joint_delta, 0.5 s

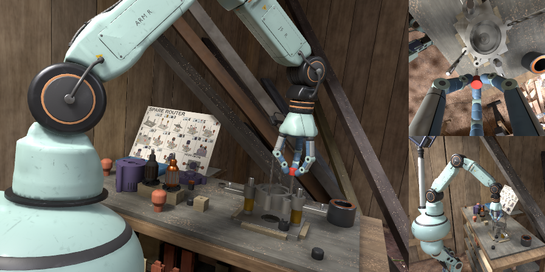R joints 56 31 94 8 51 17, 286 -445 206, 0 -1 -100, 22 -98 1, 16, tips 0 -17 146, 14 8 147, -14 8 146. Torso joints 277. Base. Camera -543 -317 422, 97 13 -18, 15 -98 9

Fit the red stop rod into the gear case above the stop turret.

R498509506502483499485t500511494i484492491m513491492
